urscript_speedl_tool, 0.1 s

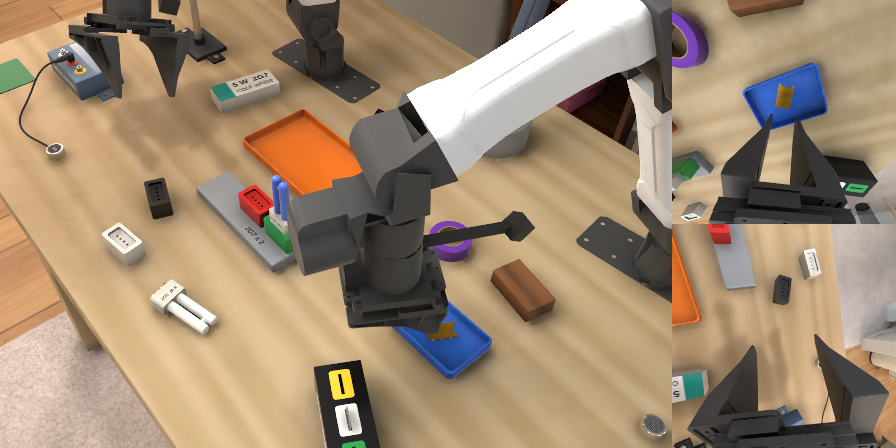R -254 555 759, -8 86 -51, -72 -40 -57, 75. L 102 627 444, 4 100 4, 13 3 -99, 29. Camera 1473, 0 73 68, 100 0 0

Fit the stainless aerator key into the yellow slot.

speedl(in_tool([0.000, 0.000, 0.000, 0.00, 0.00, 0.00]), a=5) # right
rq_move(0) # right
speedl(in_tool([-0.119, 0.119, -0.207, -0.04, -1.23, 0.08]), a=5) # left
rq_move(147) # left
